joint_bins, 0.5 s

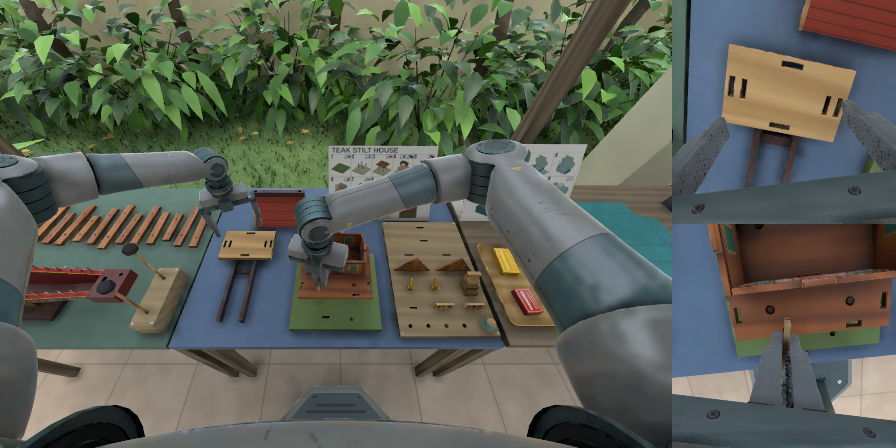R joints 81 11 -103 114 -105 80 -60, 438 41 940, 0 0 -100, -26 -97 0, 5. L joints 84 43 -109 83 88 -67 61, 660 332 901, 0 0 -100, 34 -94 0, 128. Torso joints 829. Base. Head 0 50. Camera 134 2 1550, 64 0 -77, 0 -100 0

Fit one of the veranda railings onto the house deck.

121 105 122 91 128 120 79 1 128 128 128 128 128 128 129 255 128 128 128 128 128 128
